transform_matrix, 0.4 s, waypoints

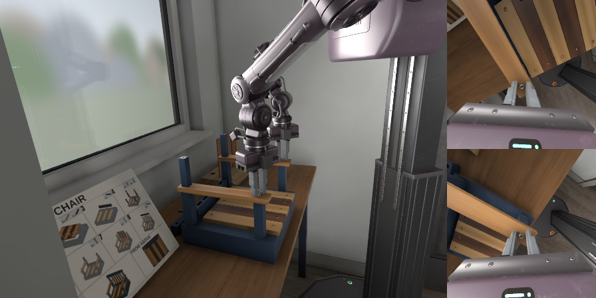R 261 -179 220, 0 0 -100, -100 0 0, 19. L 433 68 221, 0 0 -100, -93 -37 0, 18. Base. Camera 629 712 546, -16 -95 -29, -98 18 -7
right matrix: 0.005 -1.000 0.004 0.261 -1.000 -0.004 0.001 -0.179 -0.001 -0.004 -1.000 0.220; gripper: 0.019
left matrix: 0.369 -0.929 -0.003 0.433 -0.929 -0.369 0.000 0.068 -0.002 0.003 -1.000 0.221; gripper: 0.018
base: 0.000 0.000 0.000

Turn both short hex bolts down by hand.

right matrix: 0.750 -0.662 0.000 0.261 -0.662 -0.750 0.005 -0.179 -0.003 -0.004 -1.000 0.221
left matrix: 0.944 -0.329 -0.006 0.433 -0.329 -0.944 -0.002 0.068 -0.005 0.004 -1.000 0.221
